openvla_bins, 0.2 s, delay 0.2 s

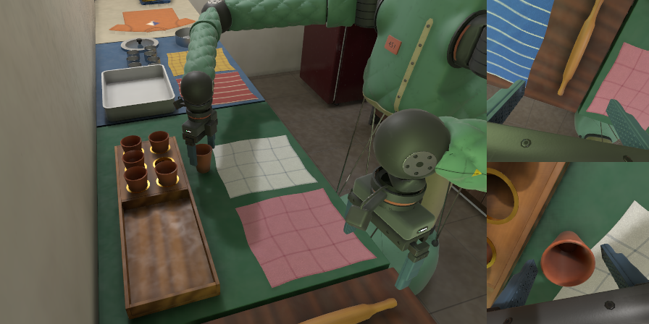R -120 -28 1096, 0 79 61, 46 -54 70, 86. L 210 143 594, 0 79 61, -45 -55 71, 110. Base. Camera 709, 0 -79 -61

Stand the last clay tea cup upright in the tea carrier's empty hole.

128 128 128 128 128 128 200 128 128 128 128 128 128 255 128 128 128
